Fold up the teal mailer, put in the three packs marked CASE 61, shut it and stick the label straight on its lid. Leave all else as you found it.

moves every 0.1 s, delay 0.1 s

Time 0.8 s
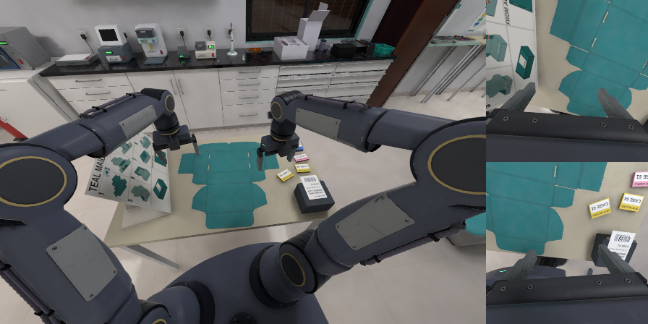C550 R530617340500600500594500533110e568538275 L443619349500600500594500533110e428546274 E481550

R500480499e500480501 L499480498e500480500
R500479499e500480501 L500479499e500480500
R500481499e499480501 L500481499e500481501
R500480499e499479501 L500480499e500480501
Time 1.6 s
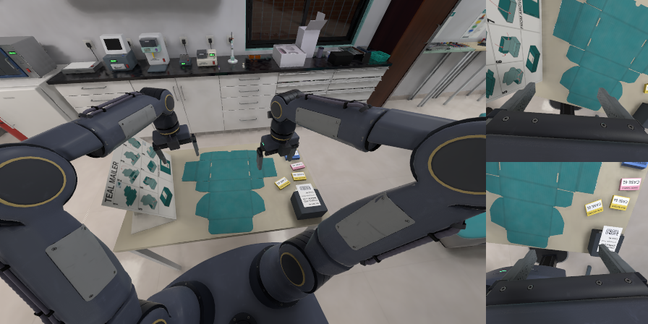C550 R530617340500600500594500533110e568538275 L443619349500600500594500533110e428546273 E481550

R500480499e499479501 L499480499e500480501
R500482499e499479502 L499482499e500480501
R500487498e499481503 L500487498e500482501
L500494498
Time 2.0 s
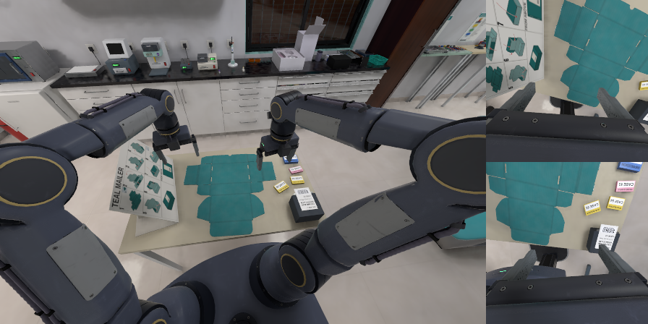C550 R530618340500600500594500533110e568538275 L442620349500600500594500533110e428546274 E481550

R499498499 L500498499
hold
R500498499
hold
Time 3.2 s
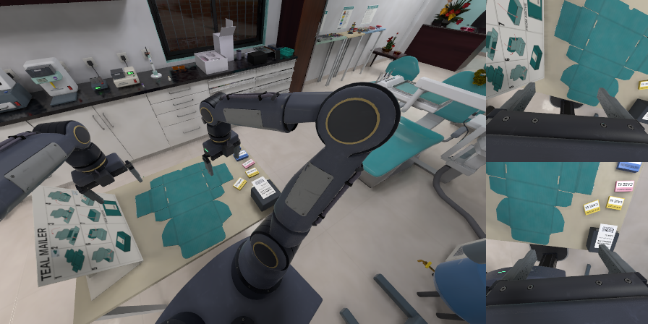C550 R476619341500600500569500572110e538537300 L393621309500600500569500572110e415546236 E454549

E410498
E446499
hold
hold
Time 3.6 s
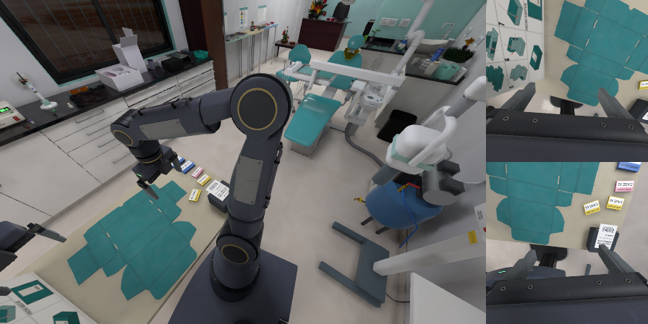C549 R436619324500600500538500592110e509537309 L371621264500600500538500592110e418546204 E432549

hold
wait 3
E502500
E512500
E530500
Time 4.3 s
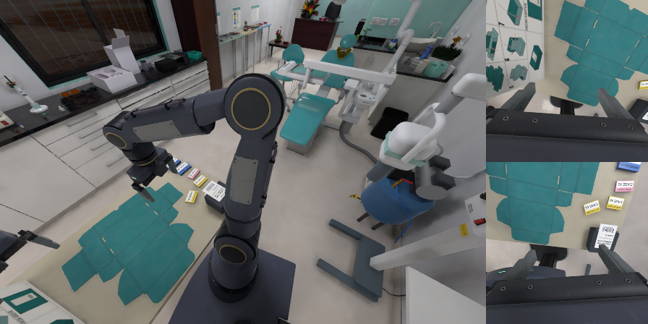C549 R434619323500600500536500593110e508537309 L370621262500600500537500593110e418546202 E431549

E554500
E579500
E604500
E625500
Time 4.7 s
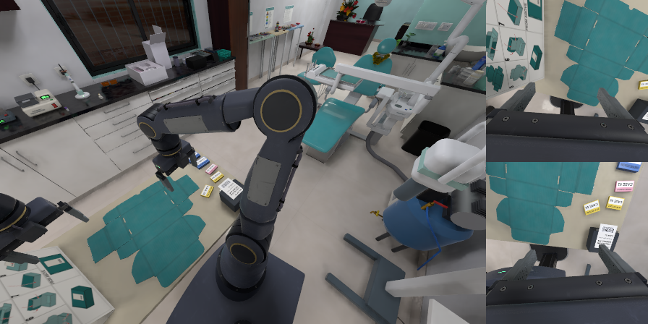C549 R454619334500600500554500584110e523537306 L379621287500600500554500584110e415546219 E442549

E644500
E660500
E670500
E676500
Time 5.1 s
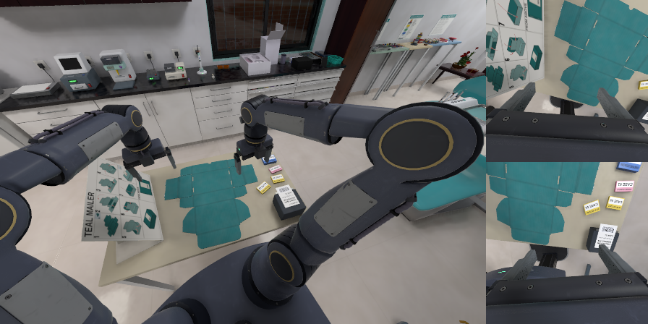C549 R521619342500600500592500540110e564537280 L433621344500600500592500540110e425546268 E476549

E679500
E678500
E670500
E658500
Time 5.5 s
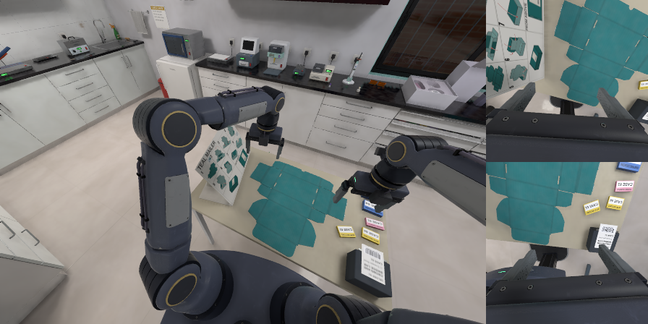C549 R596619295500600500594500465110e583537221 L535621358500600500594500465110e475546309 E520549

E643500
E625500
E603500
E579500
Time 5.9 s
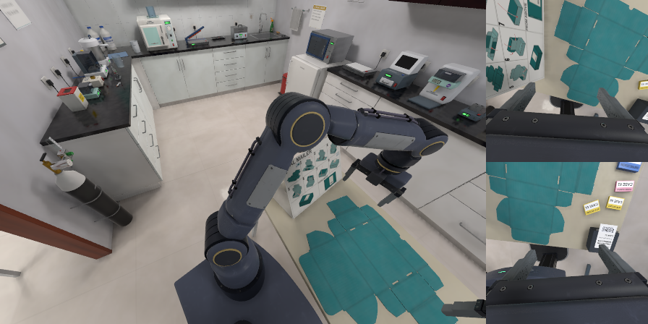C549 R618619224500600500553500415110e563537173 L607621311500600500553500415110e530546308 E558549

E552500
hold
hold
hold
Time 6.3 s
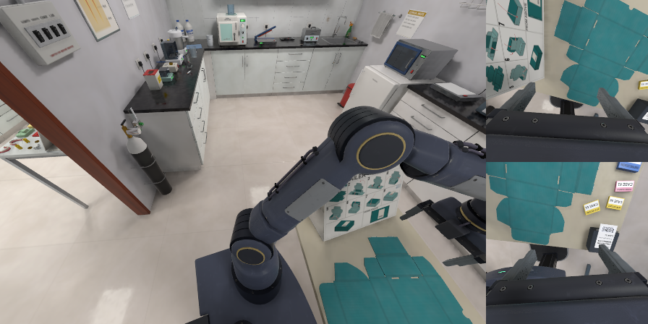C549 R612619192500600500528500404110e546537158 L626621279500600500528500404110e552546297 E574549

hold
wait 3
B500502500
B499507498
B498515496
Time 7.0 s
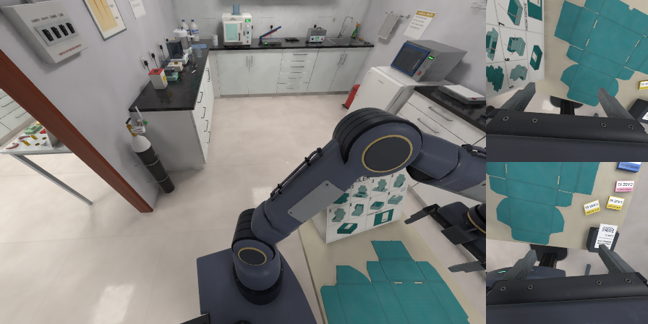C549 R612619190500600500527500404110e545537157 L627621277500600500527500404110e552546296 E574549

B496524494
B495533492
B494541490
B494546488
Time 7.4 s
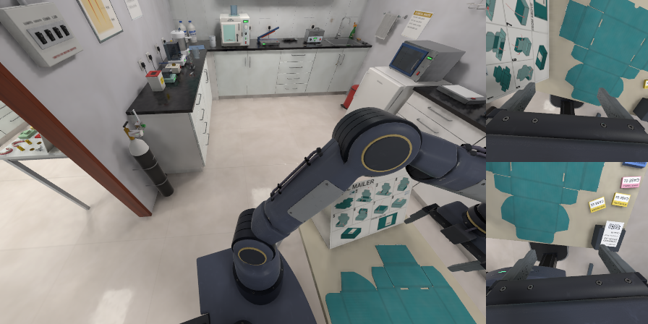C549 R612619191500600500527500404110e544537158 L626621277500600500527500404110e552546297 E574549

B493552487
B492558486
B492562485
B492565483
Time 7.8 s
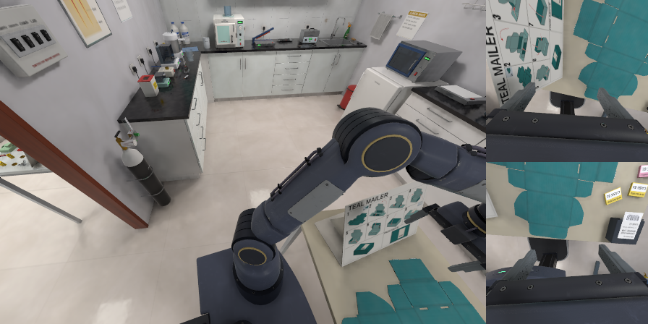C549 R612619190500600500527500404110e544537158 L627621277500600500527500404110e552546297 E574549

B491569482
B491569483
B490571483
B491570483
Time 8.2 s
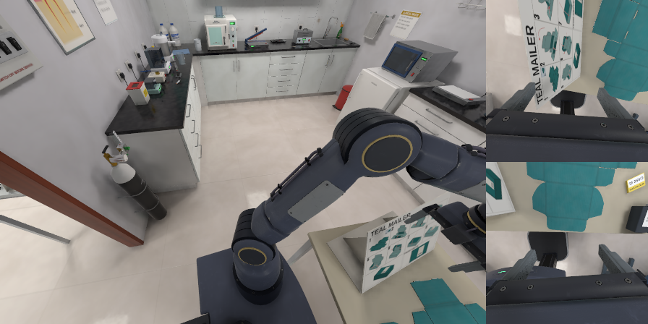C549 R612619190500600500527500404110e545537157 L627621277500600500527500404110e552546296 E574549

B491566483
B492562484
B492559485
B493553487
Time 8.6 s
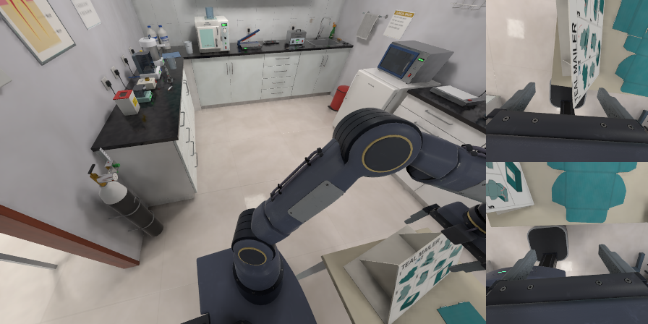C549 R612619190500600500527500404110e545537157 L627621277500600500527500404110e553546296 E574549

B493548488
B494540490
B495534491
B497525494
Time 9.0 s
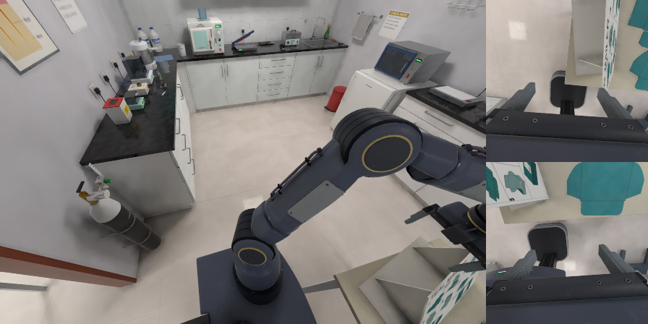C549 R612619190500600500527500404110e545537157 L627621277500600500527500404110e553546296 E574549

B498516496
B499507498
B499503497
B500505493
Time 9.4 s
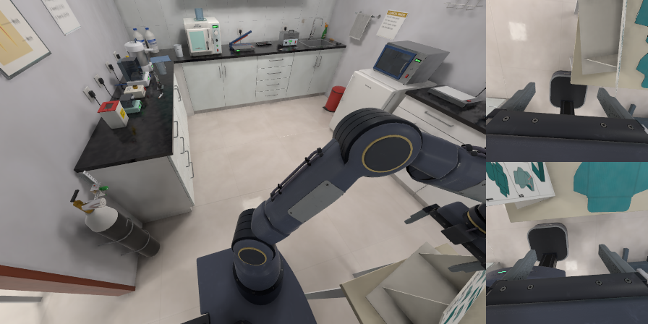C549 R612619190500600500527500404110e545537156 L627621277500600500527500404110e553546295 E574549

B500510486
B501515479
B501519473
B501523467
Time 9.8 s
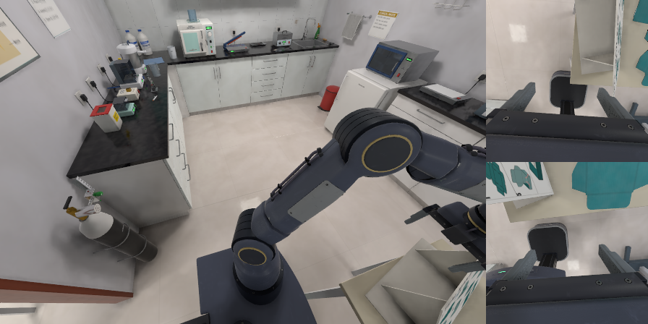C549 R612619190500600500527500404110e545537157 L627621277500600500526500404110e552546296 E574549

B501527460
B501532454
B501536448
B502539443
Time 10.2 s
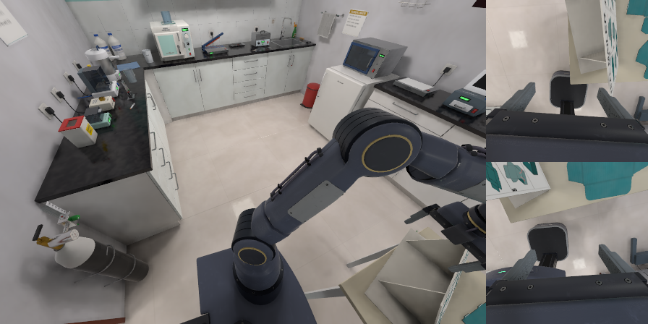C549 R612619190500600500527500404110e545537158 L627621277500600500526500404110e552546297 E574549

B503544437
B503546434
B503549430
B503552425
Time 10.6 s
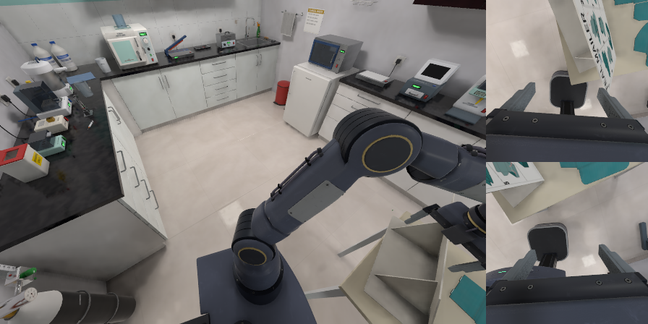C549 R612619190500600500527500404110e545537157 L627621277500600500527500404110e553546296 E574549

B504553423
B504555421
B504556419
B505558416
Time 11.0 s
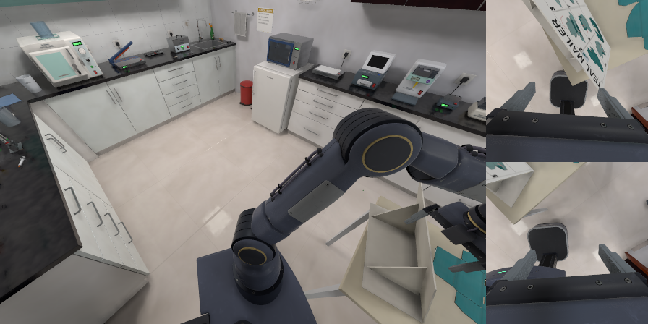C549 R612619190500600500527500404110e545537157 L627621277500600500527500404110e553546296 E574549

B505558416
B505558415
B505558415
B504558417
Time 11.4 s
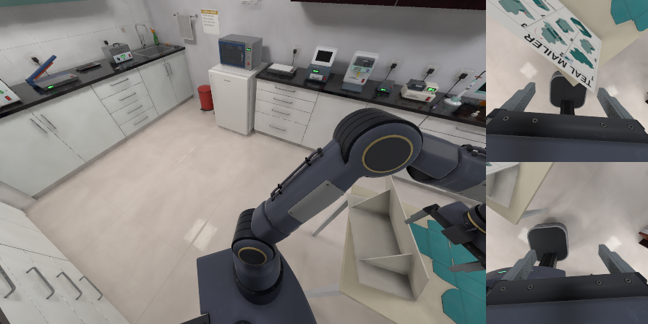C549 R612619190500600500527500404110e545537157 L627621277500600500526500404110e553546296 E574549

B504557418
B504556419
B504555420
B504553424
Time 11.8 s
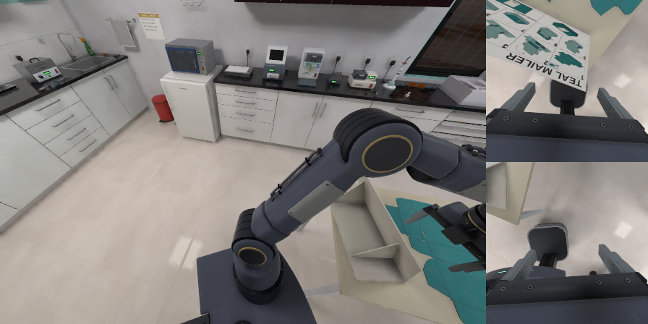C549 R612619190500600500527500404110e545537157 L627621277500600500526500404110e553546296 E574549

B504550429
B503548430
B503544435
B503542438
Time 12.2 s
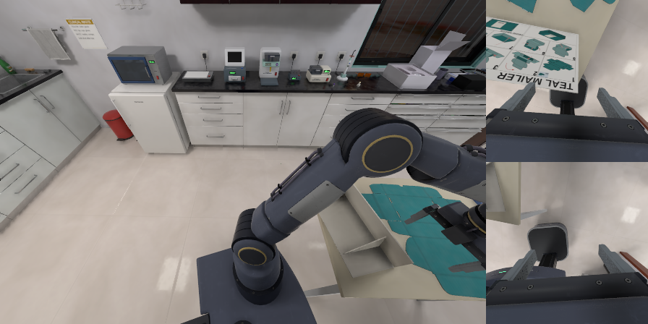C549 R612619190500600500527500404110e545537157 L627621277500600500527500404110e553546296 E574549

B502539443
B501535450
B501531456
B501526463
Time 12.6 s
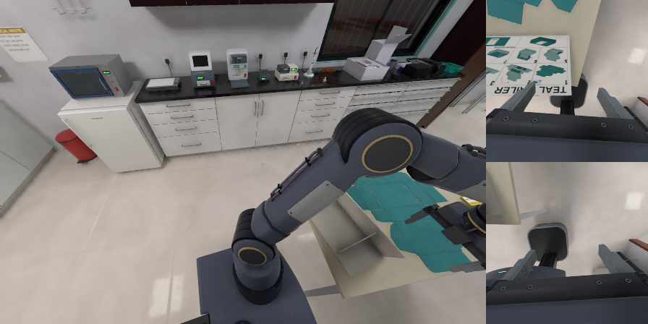C549 R612619190500600500527500404110e545537157 L627621277500600500527500404110e553546296 E574549

B501522468
B501518474
B500513481
B500508488
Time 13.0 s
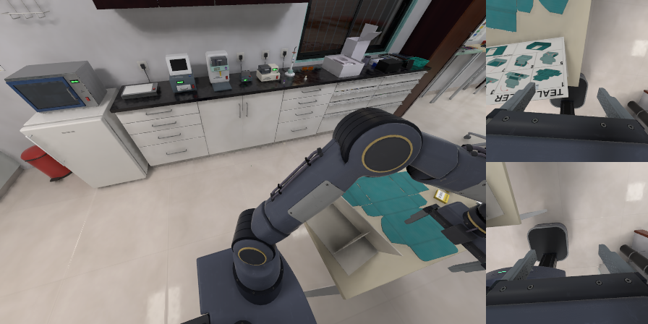C549 R612619190500600500527500404110e545537157 L627621277500600500527500404110e553546296 E574549

B500504494
B500507498
B500517500
B500531500
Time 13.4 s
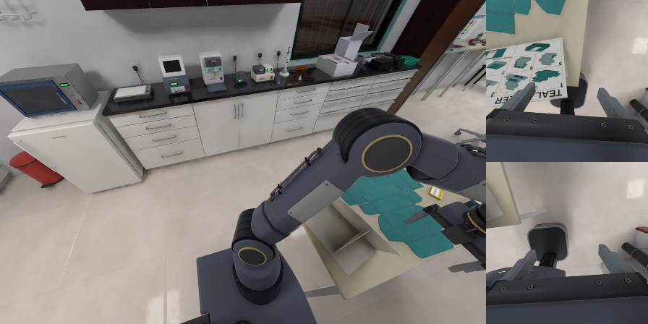C549 R612619190500600500527500404110e545537158 L627621277500600500527500404110e552546297 E574549

B500544500
B500553500
B500560499
B500559499
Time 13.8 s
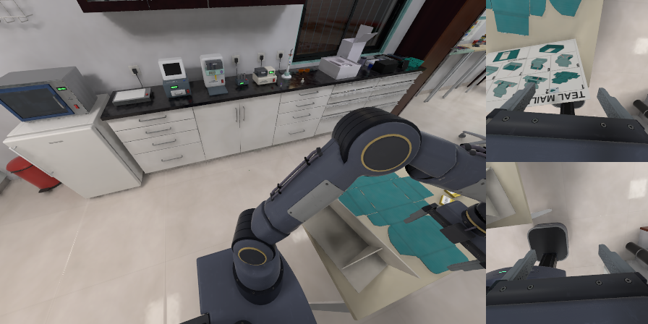C549 R612619191500600500527500404110e545537158 L627621278500600500527500404110e552546297 E574549

B500558499
B500553500
B500545500
B500532500
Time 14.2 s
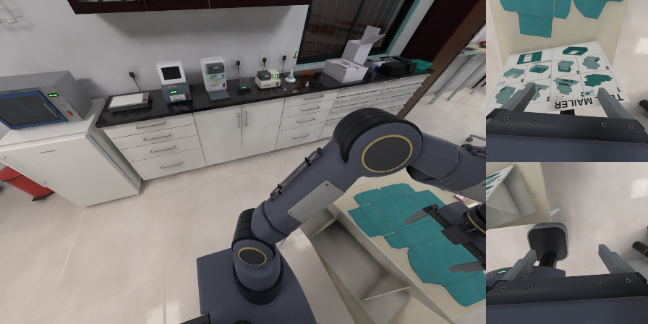C549 R612619190500600500527500404110e545537157 L627621277500600500526500404110e553546296 E574549

B500518500
hold
hold
hold
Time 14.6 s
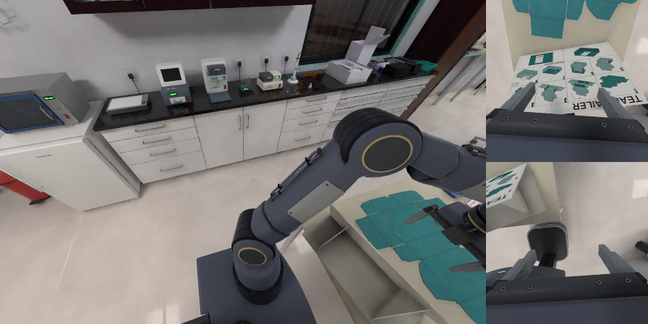C549 R612619189500600500527500404110e545537156 L627621276500600500526500404110e553546295 E574549

hold
hold
hold
hold
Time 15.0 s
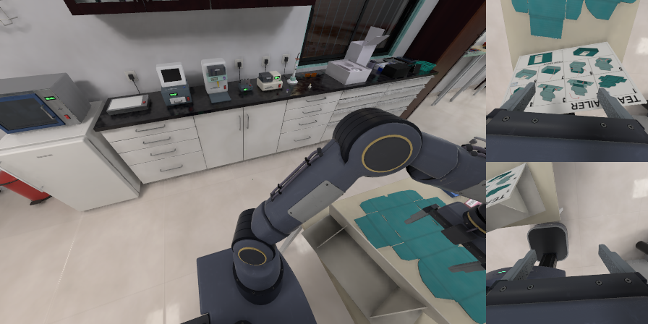C549 R612619190500600500527500404110e545537157 L627621277500600500527500404110e552546296 E574549

hold
B500501499
B498506496
B496514491
B494522485
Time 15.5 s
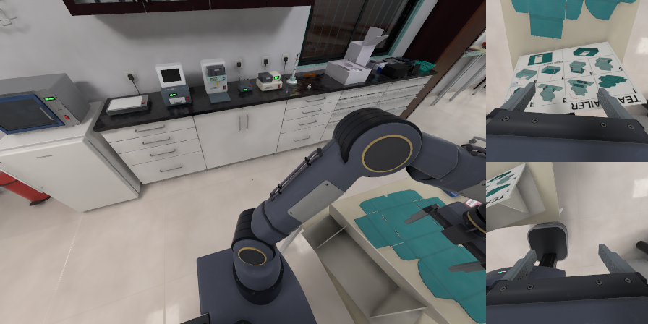C549 R612620190500600500527500404110e544537158 L627621277500600500527500404110e552546297 E574549

B492529480
B490535476
B488542472
B486548467
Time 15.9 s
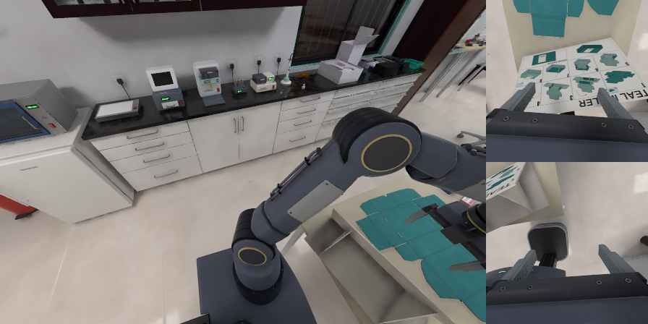C549 R612619190500600500527500404110e544537157 L627621277500600500527500404110e552546297 E574549

B485553464
B485558461
B484562458
B483564456
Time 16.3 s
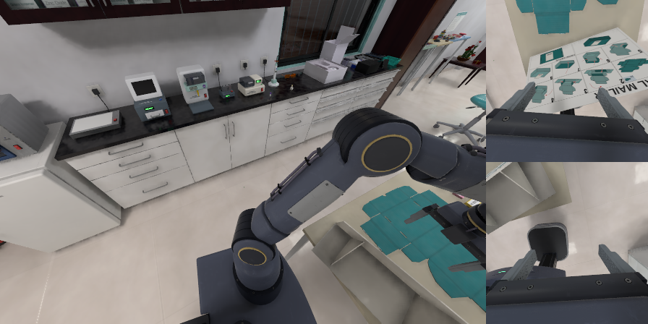C549 R612619190500600500527500404110e545537158 L627621277500600500527500404110e552546297 E574549

B482568454
B482570453
B482569453
B482570453
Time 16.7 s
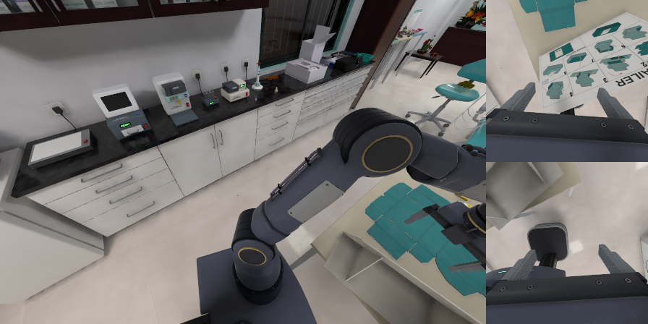C549 R612619190500600500527500404110e545537157 L627621277500600500526500404110e553546296 E574549

B483566455
B483566455
B484561458
B484560460
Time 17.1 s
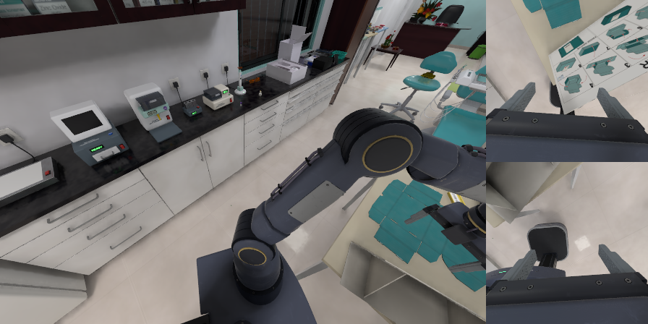C549 R612619190500600500527500404110e545537157 L627621277500600500527500404110e553546296 E574549

B485555462
B486549466
B488543470
B490536476
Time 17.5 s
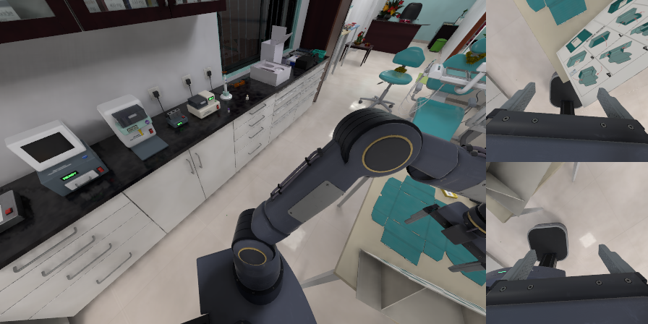C549 R612619190500600500527500404110e545537157 L627621277500600500526500404110e553546296 E574549

B492530480
B493523485
B495515489
B498508494
